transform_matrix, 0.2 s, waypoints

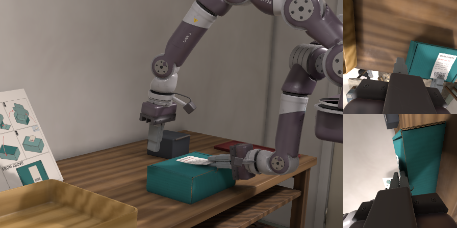R 437 102 92, 98 -7 -20, -20 1 -98, 7. L 526 284 154, 13 -2 -99, -6 -100 1, 0. Base. Camera -266 1416 503, 54 -82 -18, -83 -55 5
right matrix: -0.072 -0.196 0.978 0.437 -0.997 0.007 -0.072 0.102 0.007 -0.981 -0.196 0.092; gripper: 0.007
left matrix: 0.990 -0.062 0.128 0.526 -0.061 -0.998 -0.016 0.284 0.129 0.008 -0.992 0.154; gripper: 0.000
base: 0.000 0.000 0.000

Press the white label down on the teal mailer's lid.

right matrix: -0.072 -0.195 0.978 0.437 -0.997 0.007 -0.072 0.102 0.007 -0.981 -0.195 0.094; gripper: 0.012
